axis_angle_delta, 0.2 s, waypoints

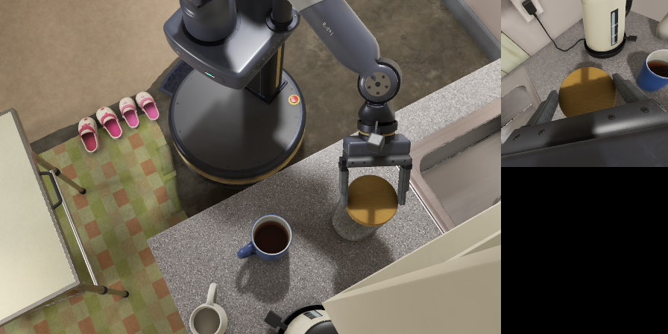R 291 618 185, 59 49 -64, 64 -77 -1, 97. Camera 591 581 992, -25 -22 -94, -61 79 -2

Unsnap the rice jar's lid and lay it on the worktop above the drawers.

position: 0.0 0.0 0.6; rotation: -0.80 -0.06 0.59 0.1; gripper: 8.7
